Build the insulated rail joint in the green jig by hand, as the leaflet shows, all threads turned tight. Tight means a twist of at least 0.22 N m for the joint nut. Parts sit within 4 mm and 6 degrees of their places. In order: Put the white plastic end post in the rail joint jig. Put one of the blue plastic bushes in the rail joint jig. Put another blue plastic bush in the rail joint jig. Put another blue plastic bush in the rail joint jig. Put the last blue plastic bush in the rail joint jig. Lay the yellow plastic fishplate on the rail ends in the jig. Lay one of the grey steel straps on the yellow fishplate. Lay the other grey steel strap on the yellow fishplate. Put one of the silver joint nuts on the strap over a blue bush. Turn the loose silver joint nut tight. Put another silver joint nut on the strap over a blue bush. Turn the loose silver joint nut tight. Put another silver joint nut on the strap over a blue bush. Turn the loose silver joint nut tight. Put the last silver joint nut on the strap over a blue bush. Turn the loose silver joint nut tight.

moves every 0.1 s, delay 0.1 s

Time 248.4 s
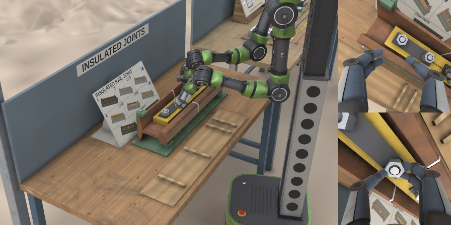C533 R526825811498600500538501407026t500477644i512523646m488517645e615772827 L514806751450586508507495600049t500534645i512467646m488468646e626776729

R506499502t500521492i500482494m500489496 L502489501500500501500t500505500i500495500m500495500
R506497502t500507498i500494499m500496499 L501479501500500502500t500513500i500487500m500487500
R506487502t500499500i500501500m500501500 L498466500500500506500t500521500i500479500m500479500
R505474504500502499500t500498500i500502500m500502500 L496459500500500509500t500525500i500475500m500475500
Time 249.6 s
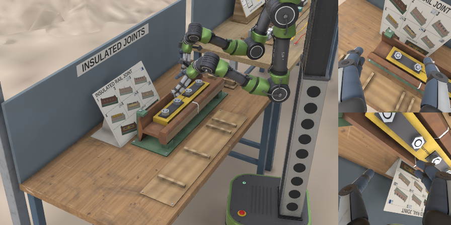C533 R518795833477597496517500401101t500440646i512558647m488557647e613772832 L510783751433574508508496600126t500575645i512426646m488426646e626776729

R496462550499512513500t500490499i500511499
R498467545500511512500 L501499501
R500474536500509510500
R501481526500506508500
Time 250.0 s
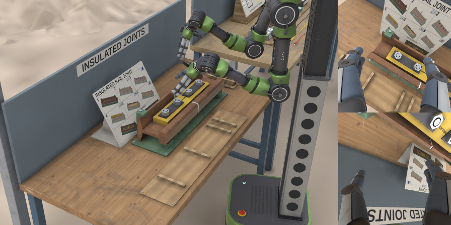C533 R516782850462592499503500400126t500425645i512574646m488574646e613772836 L510783751433574508508496600126t500575645i512426646m488426646e626776729

R502489515
R502495506501502502500
hold
hold
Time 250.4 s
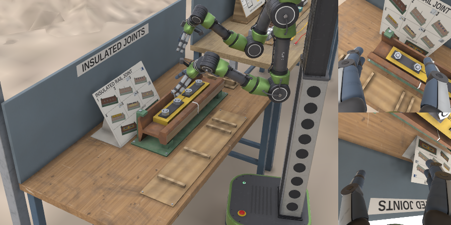C533 R516778856457590501498500400126t500425645i512574646m488574646e614773837 L510783751433574508508496600126t500575645i512426646m488426646e626776729

R501499500
R501499500
hold
hold
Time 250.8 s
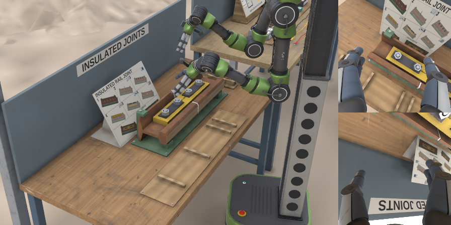C533 R516778855457590502498501400126t500425645i512574646m488574646e614773837 L510783751433574508508496600126t500575645i512426646m488426646e626776729

hold
hold
hold
hold
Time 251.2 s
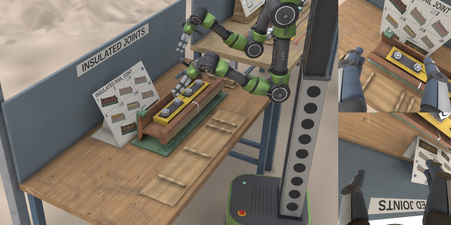C533 R516778855457590502498501400126t500425645i512574646m488574646e614773837 L510783751433574508508496600126t500575645i512426646m488426646e626776729

done
